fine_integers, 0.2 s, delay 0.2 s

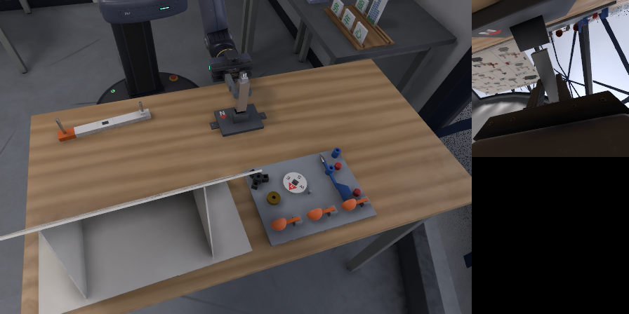R 634 165 109, 100 -9 0, 9 100 0, 25. Base. Camera 1158 -113 665, -50 27 -82, 39 92 7
63371,16468,10909,678,15657,-723,2511,0,0,0

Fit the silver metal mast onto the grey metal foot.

63189,16259,9974,591,15544,-671,4,0,0,0
